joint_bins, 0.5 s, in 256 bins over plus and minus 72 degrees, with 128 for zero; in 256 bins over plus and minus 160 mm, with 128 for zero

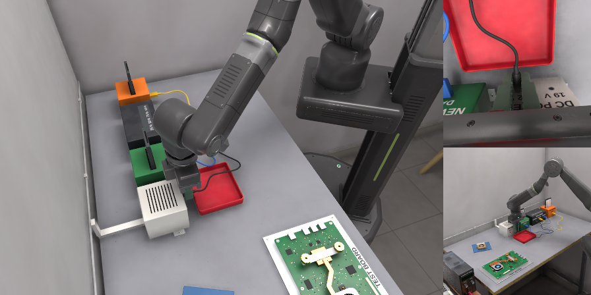R joints -64 60 66 0 54 29, 389 521 42, 0 0 -100, -57 82 0, 11. Torso joints 460. Base. Camera 181 957 684, 19 -67 -72, -96 -26 -1

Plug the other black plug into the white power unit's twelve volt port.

128 128 127 128 128 128 57 128 128 128 128
